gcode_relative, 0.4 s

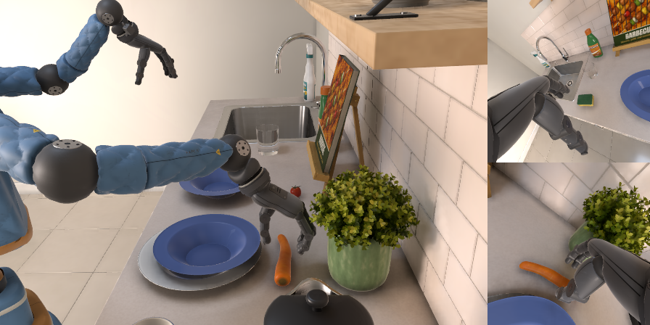R 498 -649 63, -3 4 -100, 64 -77 -5, 53, tips 17 11 124, 27 81 125, 6 81 125, -16 81 121. L 597 -30 311, 0 0 -100, -100 0 0, 96, tips 17 13 122, 29 -106 123, 6 -107 125, -18 -107 121. Camera -41 -1174 558, 59 70 -39, 75 -66 -6

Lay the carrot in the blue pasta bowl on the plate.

T1 G91 G1 X0.4 Y-0.8 Z-33.8 A1.7 B1.8 C0.0 S41.7
T1 M100 (thumb) -0.4 2.5 0.0
T1 M100 (index) -0.6 -5.9 0.0
T1 M100 (middle) 0.0 -5.9 0.1
T1 M100 (ring) 0.5 -5.9 0.1
